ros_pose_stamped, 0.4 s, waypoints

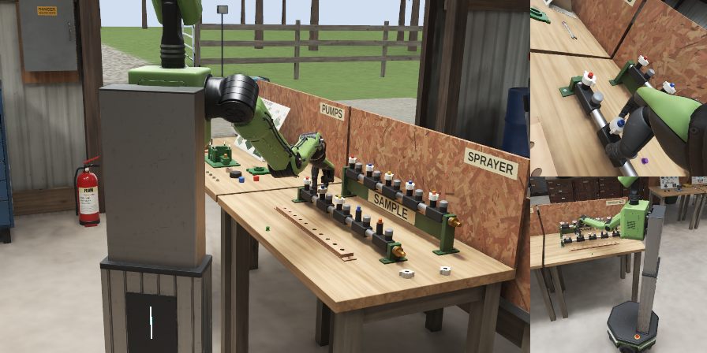R 690 -351 101, 0 0 -100, 89 -46 0, 34, tips 15 12 124, 13 80 125, 6 44 74, -10 40 66. Base. Camera -1493 -507 743, 95 16 -27, 17 -99 2
pose: {position: {x: 0.6897, y: -0.3507, z: 0.1014}, orientation: {x: -0.854, y: -0.520, z: 0.000, w: 0.000}}
gripper: {position: 0.0343}
thumb: {thumb_x: 0.0150, thumb_y: 0.0124, thumb_z: 0.1242}
index: {index_x: 0.0133, index_y: 0.0799, index_z: 0.1250}
middle: {middle_x: 0.0060, middle_y: 0.0437, middle_z: 0.0739}
ring: {ring_x: -0.0098, ring_y: 0.0400, ring_z: 0.0655}
base: {forward: 0.0000, left: 0.0000, turn_left: 0.000}

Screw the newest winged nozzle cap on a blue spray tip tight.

pose: {position: {x: 0.6828, y: -0.3541, z: 0.1379}, orientation: {x: -0.862, y: -0.507, z: 0.000, w: 0.001}}
gripper: {position: 0.0304}
thumb: {thumb_x: 0.0150, thumb_y: 0.0164, thumb_z: 0.1242}
index: {index_x: 0.0142, index_y: 0.0799, index_z: 0.1249}
middle: {middle_x: 0.0057, middle_y: 0.0438, middle_z: 0.0736}
ring: {ring_x: -0.0098, ring_y: 0.0400, ring_z: 0.0656}
base: {forward: -0.0001, left: 0.0000, turn_left: -0.001}
